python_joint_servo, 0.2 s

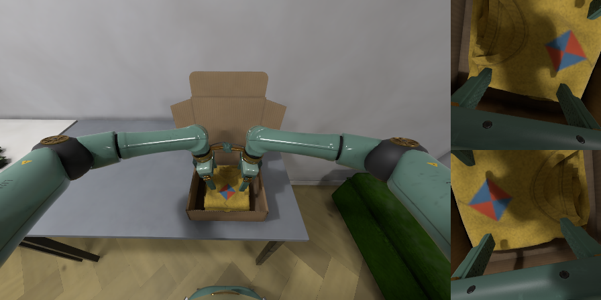R joints 82 25 -96 88 105 -80 -4, 490 -63 88, 0 20 -98, 100 0 0, 94. L joints 83 22 -96 85 106 -78 -5, 497 47 88, 1 -22 -98, -100 0 -1, 93. Torso joints 353. Base. Head 0 45. Camera 142 0 591, 71 0 -71, 0 -100 0
right.servo_j([1.431, 0.436, -1.667, 1.532, 1.839, -1.397, -0.069])
right.gripper.move(0.094)
left.servo_j([1.442, 0.388, -1.680, 1.480, 1.848, -1.369, -0.087])
left.gripper.move(0.093)
torso.move(0.353)
base.move(0.000, 0.000, 0.000)
head.move(-0.001, 0.786)

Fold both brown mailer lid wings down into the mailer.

right.servo_j([1.355, 0.422, -1.599, 1.490, 1.813, -1.443, -0.086])
left.servo_j([1.361, 0.376, -1.603, 1.436, 1.817, -1.422, -0.104])
torso.move(0.377)
head.move(0.000, 0.785)
